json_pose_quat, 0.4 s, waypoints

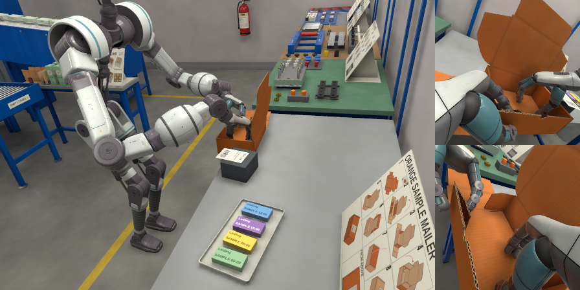R 687 -56 823, 0 0 -100, 70 71 0, 55, tips 21 20 154, 30 96 155, 6 96 154. L 601 81 852, 1 -86 -50, -100 -1 0, 20, tips 22 -38 153, 30 -82 155, 6 -76 154. Base. Camera 1089 -1250 1565, -34 79 -51, 93 34 -10
{"right": {"position": [0.687, -0.056, 0.823], "rotation": [0.000, -0.379, -0.925, 0.000], "gripper": 0.055, "thumb": [0.021, 0.020, 0.154], "index": [0.030, 0.096, 0.155], "middle": [0.006, 0.096, 0.154]}, "left": {"position": [0.601, 0.081, 0.852], "rotation": [0.350, 0.615, -0.612, 0.353], "gripper": 0.020, "thumb": [0.022, -0.038, 0.153], "index": [0.030, -0.082, 0.155], "middle": [0.006, -0.076, 0.154]}, "base": [0.000, 0.000, 0.000]}

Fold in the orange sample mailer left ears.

{"right": {"position": [0.686, -0.056, 0.810], "rotation": [-0.002, -0.379, -0.925, -0.003], "gripper": 0.054, "thumb": [0.023, 0.022, 0.154], "index": [0.030, 0.096, 0.156], "middle": [0.006, 0.097, 0.155]}, "left": {"position": [0.602, 0.076, 0.851], "rotation": [0.350, 0.613, -0.612, 0.357], "gripper": 0.015, "thumb": [0.021, -0.045, 0.153], "index": [0.030, -0.082, 0.154], "middle": [0.006, -0.077, 0.155]}}
